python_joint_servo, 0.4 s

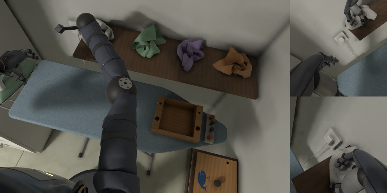R joints 81 -9 -76 35 60 -56 20, 717 101 1126, 0 0 -100, 90 44 0, 37, tips 15 21 124, 24 73 125, 6 72 125, -10 40 66, -21 39 59. L joints 19 51 -15 133 32 -85 41, 490 272 1144, 17 0 -98, -98 0 -17, 96, tips 15 12 123, 21 -106 124, 4 -106 125, -13 -107 122, -28 -104 102. Torso joints 867. Base. Camera 120 -253 1833, 47 5 -88, 22 -97 7
right.servo_j([1.408, -0.154, -1.324, 0.618, 1.046, -0.983, 0.356])
right.gripper.move(0.037)
right.move_thumb(0.015, 0.021, 0.124)
right.move_index(0.024, 0.073, 0.125)
right.move_middle(0.006, 0.072, 0.125)
right.move_ring(-0.010, 0.040, 0.066)
right.move_little(-0.021, 0.039, 0.059)
left.servo_j([0.325, 0.890, -0.265, 2.318, 0.565, -1.480, 0.712])
left.gripper.move(0.096)
left.move_thumb(0.015, 0.012, 0.123)
left.move_index(0.021, -0.106, 0.124)
left.move_middle(0.004, -0.106, 0.125)
left.move_ring(-0.013, -0.107, 0.122)
left.move_little(-0.028, -0.104, 0.102)
torso.move(0.867)
base.move(0.000, 0.000, 0.000)

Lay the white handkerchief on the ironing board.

right.servo_j([1.401, -0.163, -1.324, 0.602, 1.043, -0.973, 0.350])
right.move_index(0.024, 0.072, 0.126)
right.move_middle(0.006, 0.073, 0.125)
right.move_ring(-0.010, 0.040, 0.067)
left.servo_j([0.327, 0.889, -0.266, 2.314, 0.566, -1.479, 0.710])
base.move(0.000, 0.000, 0.001)
